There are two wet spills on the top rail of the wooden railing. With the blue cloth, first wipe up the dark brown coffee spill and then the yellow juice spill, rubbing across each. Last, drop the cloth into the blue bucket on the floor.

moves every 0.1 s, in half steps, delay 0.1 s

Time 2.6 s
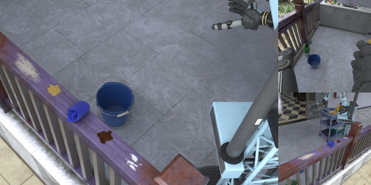C554 R611756554423538550552494585152t500408676i530590678m500590678r470590678e664631459

hold
R489502494500498500500t500503500i500497500m500497500r500497500
R472506484501494498500t500507500i500493500m500493500r500493500
R448514468499488496500t500510500i500490500m500490500r500490500
R426518457498484493500t500510500i500490500m500490500r500490500
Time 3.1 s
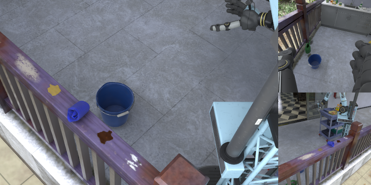C554 R605758551421540547548493587145t500414677i530583679m500583679r470583679e663631459

R412522449498482493500t500509499i500490499m500490499r500490499
R407522445500480494500t500508499i500490499m500490499r500490499
R407522445500478494500t500507500i500489500m500489500r500489500
R407522445498478493500t500506500i500489500m500489500r500489500
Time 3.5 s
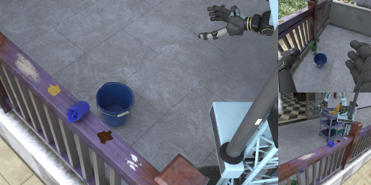C554 R584763538417544534533491594120t500425676i530568678m500568678r470568678e658631461

R407522445498480493500t500507500i500494500m500494500r500494500
R407522445498480493500t500508500i500495500m500495500r500495500
R407522445498480493500t500508499i500497500m500497500r500497500
R409522446498480493500t500499500
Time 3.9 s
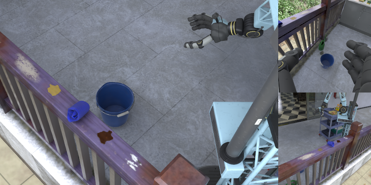C554 R567767528415548523521491597107t500432676i530562678m500562678r470562678e652632464

R407522445500480494500t500508501i500492500m500492500r500492500
R407522445500478494500t500500499i500499500m500499500r500499500
R407522445498478493500t500504499
R409524446498480493500t500502499
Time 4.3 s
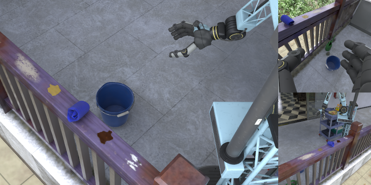C554 R547772516415552509505491599101t500435676i530559678m500559678r470559678e645635470

R409524446498480493500
R407522445498480493500e463522538
R407520445500480494500
R408522444500480494500
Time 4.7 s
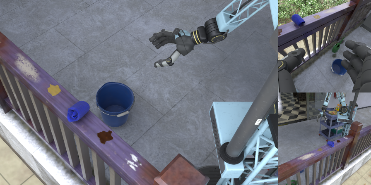C554 R528777504418557497490492599100t500437676i530560678m500560678r470560678e637639478

R407522445500480494500
R407522445498480493500
R409522446498480493500
R407522445498480493500
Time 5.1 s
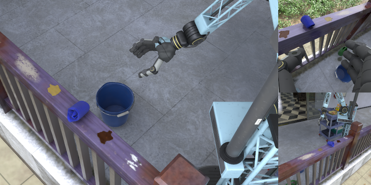C554 R508782493422561484475493597100t500437676i530560678m500560678r470560678e626645485

R407522445500480494500
R407522445500480494500
R408522444500480494500
R407522445500480494500
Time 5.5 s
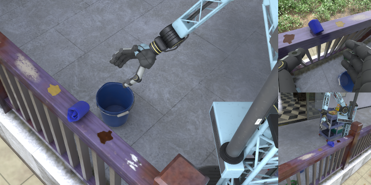C554 R489787481428564473461495592100t500437676i530560678m500560678r470560678e611654490

R407522445500480494500
R409520446500482494500e417538494
R411520447500482494500e425546503
R412522449499482496500e427552503
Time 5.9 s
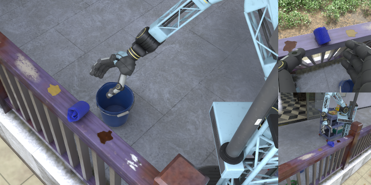C554 R467792468437568462446498584100t500437676i530560678m500560678r470560678e593662489

R419520454499484496500e430546494
R437514463499488496500e441532485
R464506476501492498500
R486502491
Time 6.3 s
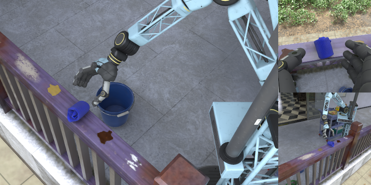C554 R456795461442569456440500580100t500437676i530560678m500560678r470560678e580669487

R498500499500500500500
hold
hold
R495514496t500505500i500496500m500496500r500496500
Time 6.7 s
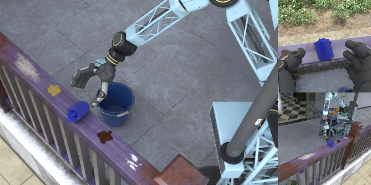C554 R455795461442569456440500580100t500437676i530560678m500560678r470560678e580669486

R487530489t500506500i500495500m500495500r500495500
R481546482i500495500m500495500r500495500
R477554481i500495500m500495500r500495500
R478556479i500496500m500496500r500496500
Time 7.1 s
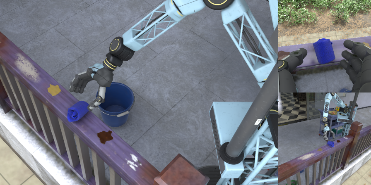C554 R452804458443569456440500580090t500442676i530555678m500555678r470555678e575676489

R476554477t500503500i500495500m500495500r500495500
R480548480t500506500i500495500m500495500r500495500
R484538486t500505500i500495500m500495500r500495500
R492522493t500505500i500495500m500495500r500495500
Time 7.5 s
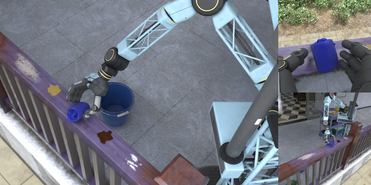C554 R447815454442569456440500580079t500447676i530549678m500549678r470549678e569685491

Rt500505500
Rt500503500i500499500m500499500r500499500
Rt500508500i500496500m500496500r500496500
Rt500502500i500497500m500497500r500497500
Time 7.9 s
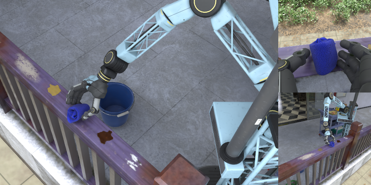C554 R447815454442569456440500580072t500451676i530546678m500546678r470547678e569686492

Rt500505500i500495500m500495500r500495500
Rt500505500i500495500m500495500r500495500
Ri500495500m500495500r500495500
Rt500505500i500495500m500495500r500495500
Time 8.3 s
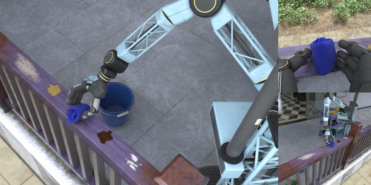C554 R447815454442569456440500580062t500456676i530541678m500541678r470542678e569686492

Rt500505500i500495500m500495500r500495500
Rt500505500i500495500m500495500r500495500
Rt500505500i500495500m500495500r500495500
Rt500505500i500495500m500495500r500495500
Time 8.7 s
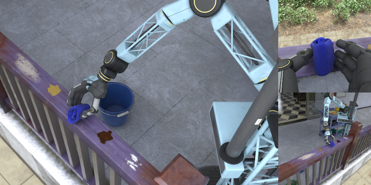C554 R447815454442569456440500580052t500461676i530535678m500536678r470537678e569686492

Rt500505500i500495500m500495500r500495500
Rt500505500i500495500m500495500r500495500
Rt500505500i500495500m500495500r500495500
Rt500505500i500495500m500495500r500495500
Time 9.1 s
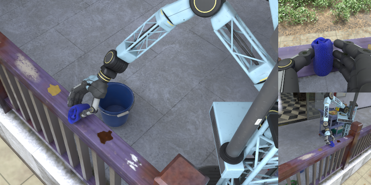C554 R447815454442569456440500580041t500465676i530529678m500530678r470532678e569686492

Rt500505500i500495500m500495500r500495500
Rt500505500i500495500m500495500r500494500
Rt500505500i500495500m500494500r500494500
Rt500505500i500495500m500494500r500494500
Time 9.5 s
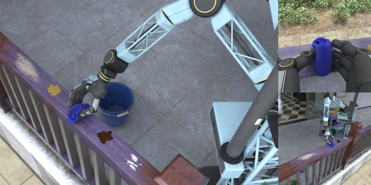C554 R447815454442569456440500580033t500470676i530524678m500526679r470526679e569686492

Rt500506500i500495500m500494500r500494500
Rt500506500i500495500m500493500r500493500
Rt500506499i500495500m500493499r500493499
Rt500502499i500495500m500492499r500492499
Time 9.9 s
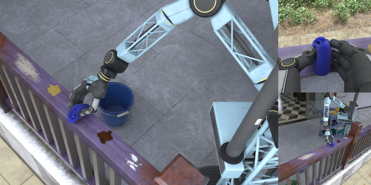C554 R447815454442569456440500580026t500472677i530519678m500522679r470521679e569686492

Rt500501499i500494500m500492499r500492499
Ri500494500m500492499r500493499
Ri500494499m500491498r500493499
Rt500503499i500494499m500491498r500493499
